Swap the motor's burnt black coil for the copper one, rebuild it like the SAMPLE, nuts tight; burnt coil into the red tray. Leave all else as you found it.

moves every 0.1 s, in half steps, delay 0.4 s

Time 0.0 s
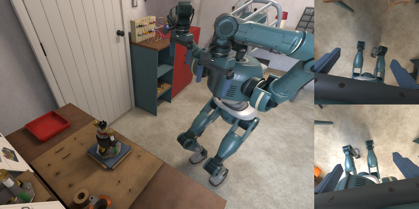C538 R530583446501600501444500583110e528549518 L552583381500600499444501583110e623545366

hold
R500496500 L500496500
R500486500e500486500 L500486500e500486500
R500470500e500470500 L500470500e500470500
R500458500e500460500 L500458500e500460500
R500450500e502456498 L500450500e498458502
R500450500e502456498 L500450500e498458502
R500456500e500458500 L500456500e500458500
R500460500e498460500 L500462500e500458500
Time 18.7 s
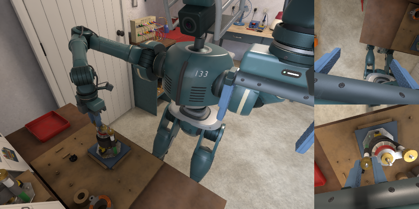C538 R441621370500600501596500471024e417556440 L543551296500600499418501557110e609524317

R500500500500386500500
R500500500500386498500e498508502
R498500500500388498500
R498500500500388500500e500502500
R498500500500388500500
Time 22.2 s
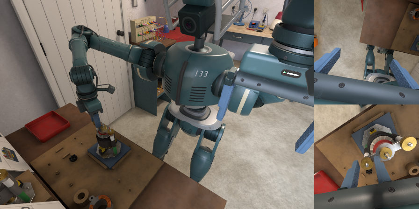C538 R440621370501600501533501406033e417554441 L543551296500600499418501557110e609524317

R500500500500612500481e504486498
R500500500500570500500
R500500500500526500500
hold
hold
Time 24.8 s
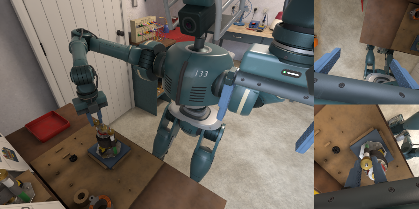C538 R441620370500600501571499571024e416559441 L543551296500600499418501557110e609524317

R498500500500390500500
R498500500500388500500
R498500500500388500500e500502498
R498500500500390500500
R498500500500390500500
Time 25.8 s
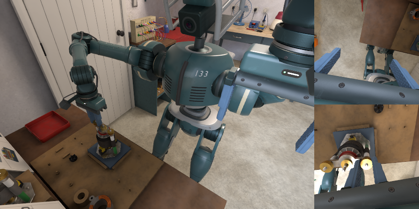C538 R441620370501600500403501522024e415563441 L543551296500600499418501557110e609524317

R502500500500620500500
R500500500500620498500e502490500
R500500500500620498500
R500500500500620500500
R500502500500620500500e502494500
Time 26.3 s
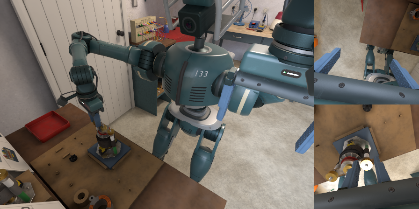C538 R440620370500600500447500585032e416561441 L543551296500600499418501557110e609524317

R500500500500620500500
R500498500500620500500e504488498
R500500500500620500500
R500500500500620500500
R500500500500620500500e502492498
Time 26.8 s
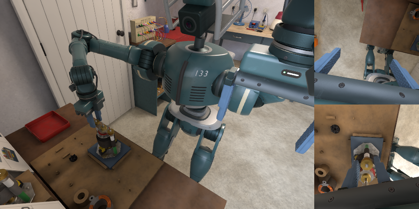C538 R440620370501600500562499578032e416559441 L543551296500600499418501557110e609524317

R500500500500620500500
R502500500500620500500e504488498
R502500500500620500500
R500498500500620500500
R500500500500620500500e504486498
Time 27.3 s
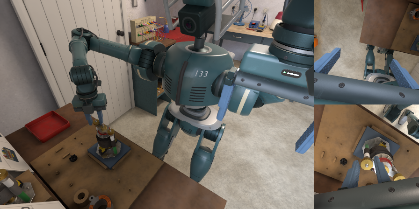C538 R440620370501600500598500479032e417557441 L543551296500600499418501557110e609524317

R500500500500620500500
R500500500500620500500
R500500500500620498500e504490498
R500500500500620498500
R500500500502612500481
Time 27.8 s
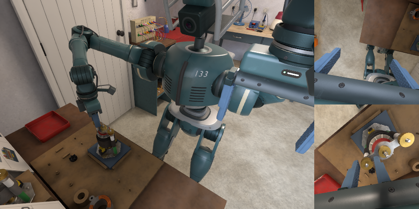C538 R440620370500600500534500406032e418554441 L543551296500600499418501557110e609524317

R500500500502570500500
R500500500500526500500
R500500500
hold
hold
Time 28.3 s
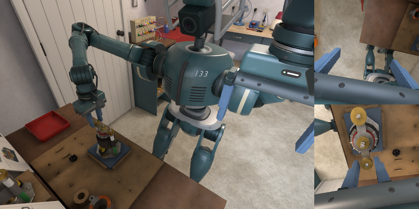C538 R441620370501600501433501425024e418552440 L543551296500600499418501557110e609524317

R500500500500450500500e500500500
R500500500500400500500
R500500500500380500500
R500500500500380500500e496508502
R500500500498380500500
R500500500498380500500
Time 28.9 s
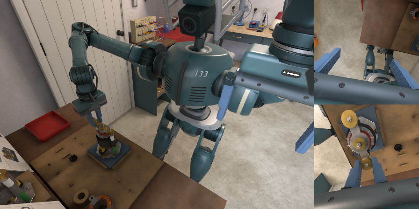C538 R441620370501600501462501408023e418553440 L543551296500600499418501557110e609525317

R500500500498380500500e498510502
R500500500498380500500
R500500500498380500500
R500500500500380498500e498508502
R500500500500380498500
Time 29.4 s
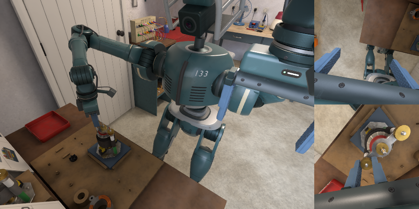C538 R441620370501600501558501418023e417555440 L543551296500600499418501557110e609524317

R500500500500380498500
R500500500500380498500e498506502
R500500500500380498500
R500500500500380498500
R500500500500380498500e498508502
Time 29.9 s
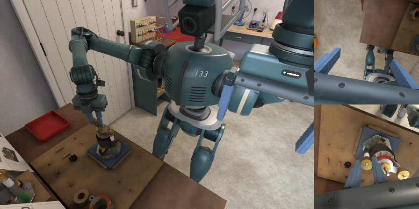C538 R441620370500600501596499527023e416558441 L543551296500600499418501557110e609525317

R500500500500380500500
R500500500500380500500
R500500500500380500500e498506500
R500500500500380500500
R500500500500378500500
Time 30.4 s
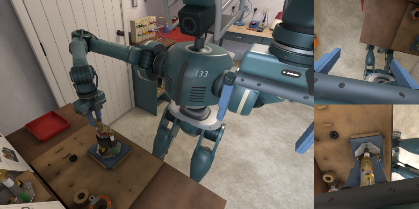C538 R441620370501600500518499598023e416560441 L543551296500600499418501557110e609525317

R500500500500378500500e500502498
R500500500500380500500
R500500500500396500510
R500500500500480500509
R500500500500568500500e502492500
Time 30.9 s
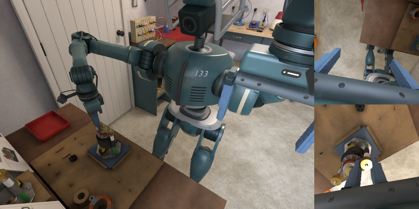C538 R441620370501600501426500568023e415562441 L543551296500600499418501557110e609524317

R500500500500612500500
R500500500500620500500
R500500500500620500500e502492500
R500500500500620500500
R500500500500620500500
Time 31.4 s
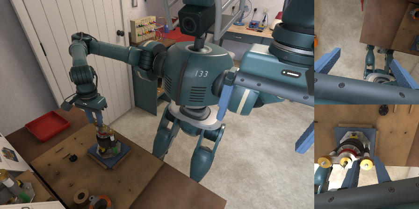C538 R440620370501600501415500553032e415562441 L543551296500600499418501557110e609525317

R500500500500620500500e502492500
R500500500500620500500
R500500500500620500500
R500500500500620500500e502490500
R500500500500620500500
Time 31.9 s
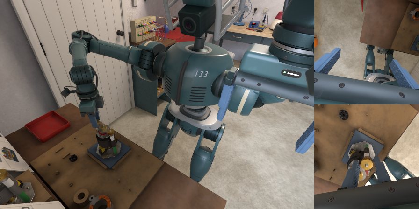C538 R440620370501600501522499598032e416560441 L543551296500600499418501557110e609525317

R500500500500620500500
R500500500500620500500e504488498
R500500500500620500500
R500498500500620500500
R500500500500620500500e502492502
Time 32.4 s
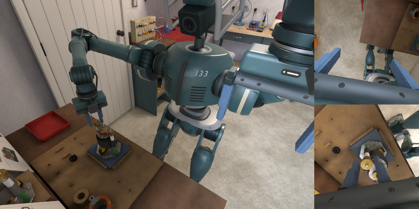C538 R441620370501600501597499523032e416558441 L543551296500600499418501557110e609524317

R500500500500620500500
R502500500500620500500e504486498
R500500500500620500500
R500500500502620500500
R500500500502620500500e504488498
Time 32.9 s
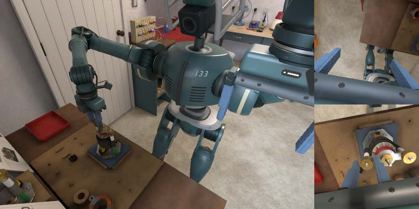C538 R440620370501600500572500430032e417556441 L543551296500600499418501557110e609524317

R500500500500620500500
R500500500500612500481
R500500500500570500500e502490498
R500500500500526500500
R500500500
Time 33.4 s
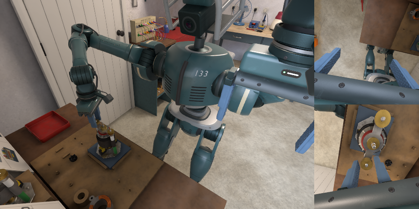C538 R440620370501600501469501405032e418553441 L543551296500600499418501557110e609525317

hold
hold
R500500500500450500500
R500500500500400500500
R500500500500382500500e498508500
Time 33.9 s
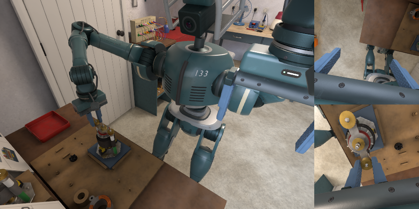C538 R440620370501600501432501427023e418551440 L543551296500600499418501557110e609524317

R500500500500380500500
R500500500500380500500
R500500500500380500500
R500500500500380500500e498506502
R500500500500380500500
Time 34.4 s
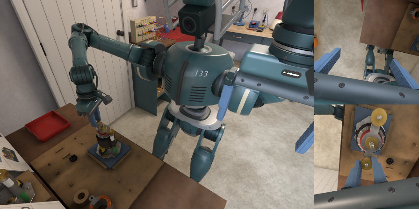C538 R441620370501600501506501400023e418554440 L543551296500600499418501557110e609524317

R500500500500380500500
R500500500500380500500e498506502
R500500500500380500500
R500500500500380498500
R500500500500380498500
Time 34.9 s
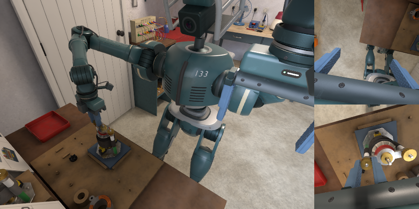C538 R441620370500600501592500461023e417557441 L543551296500600499418501557110e609524317

R500500500500380500500e498506502
R500500500500380500500
R500500500500380500500
R500500500500380498500e498506502
R500500500500380498500
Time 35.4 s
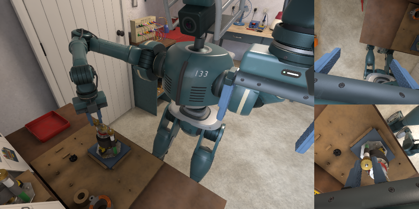C538 R441620370500600501575499566023e416559441 L543551296500600499418501557110e609524317

R500500500500380500500
R500500500500380500500e500502498
R500500500500378500500
R500500500500378500500
R500500500500380500500
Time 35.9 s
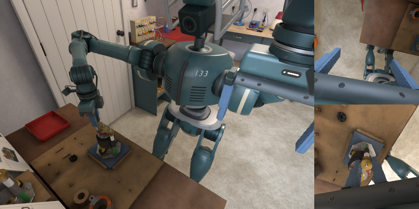C538 R441620370501600501464500593023e416561441 L543551296500600499418501557110e609524317

R500500500500398500510e498506502
R500500500500480500509
R500500500500568500500e502492502
R500500500500610500500
R500498500500618500500
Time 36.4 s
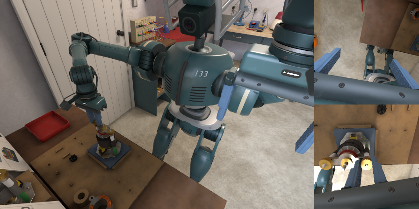C538 R441620370501600501402501521032e415563441 L543551296500600499418501557110e609524317

R500498500500620500500e502490500
R500500500500622500500
R500500500500620500500
R500502500500620500500e502492502
R500500500500620500500
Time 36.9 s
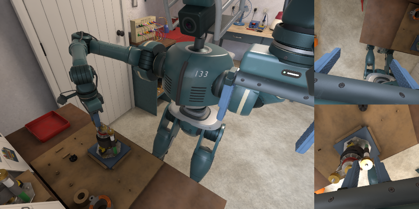C538 R440620370501600501456500590032e416561441 L543551296500600499418501557110e609524317

R500500500500620500500
R500500500500620500500e502492500
R500500500500620500500
R500500500500620500500
R500500500500620500500e504488500
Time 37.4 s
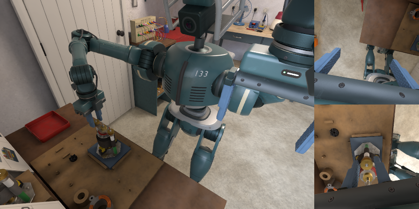C538 R441620370501600501570499571032e416559441 L543551296500600499418501557110e609524317

R500500500500620500500
R500498500500620500500
R500500500502620500500e502490498
R500500500502620500500
R500500500500620500500e504486498
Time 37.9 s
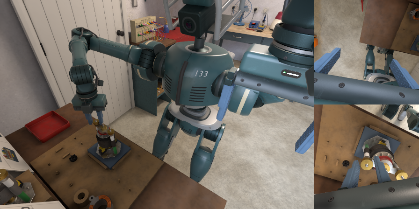C538 R441620370501600500595499468032e417557441 L543551296500600499418501557110e609525317

R500500500500620500500
R500500500500620500500
R500500500500620500500e504490500
R500500500500620500500
R502500500500612500481
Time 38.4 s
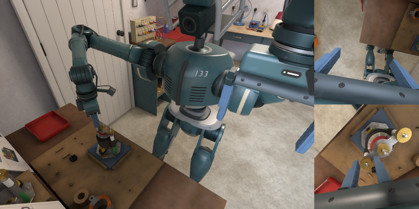C538 R440620370501600501513501401032e417554441 L543551296500600499418501557110e609524317

R500500500502570500500
R500500500502526500500e502492496
R500500500500504500500
hold
hold
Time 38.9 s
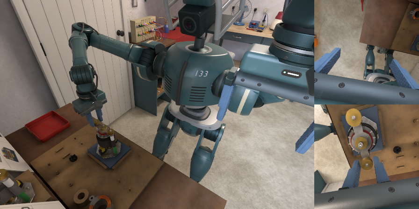C538 R441620370501600501432501426023e418552440 L543551296500600499418501557110e609524317

R500500500500450500500
R500500500500400500500
R500500500500382500500e498506500
R500500500500380500500
R500500500500380500500
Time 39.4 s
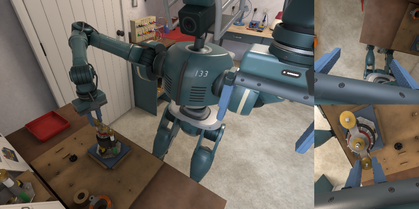C538 R441620370501600501452501412023e418552440 L543551296500600499418501557110e609524317

R500500500500380500500
R500500500500380500500e498508502
R500500500500380500500
R500500500500380500500
R500500500500380500500e498506500
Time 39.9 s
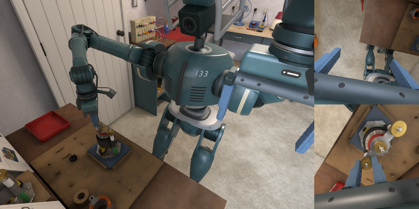C538 R441620370500600501548501412023e417555440 L543551296500600499418501557110e609524317

R500500500500380500500
R500500500500380498500
R500500500500380498500e498508502
R500500500500380500500
R500500500500380500500
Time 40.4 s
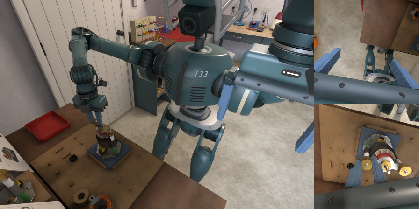C538 R441620370500600501599500516023e417557441 L543551296500600499418501557110e609524317

R500500500500380498500e498506502
R500500500500380500500
R500500500500380500500
R500500500500380500500e498508502
R500500500500380500500
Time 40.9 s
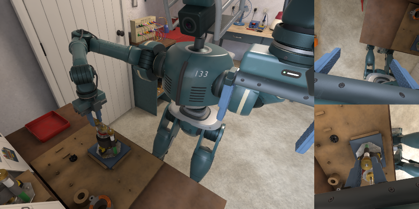C538 R441620370501600500529499596023e416560441 L543551296500600499418501557110e609524317

R500500500500380500500
R500500500500380500500e500502498
R500500500500380500500
R500498500500388500500
R500494500500430500500
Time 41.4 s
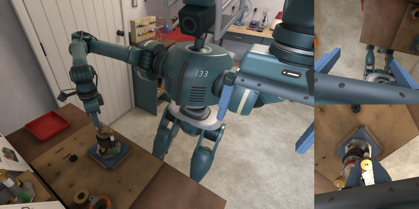C538 R441620370501600500435500576023e415562441 L543551296500600499418501557110e609524317

R500492500500474500500
R500494500
hold
hold
R498472500
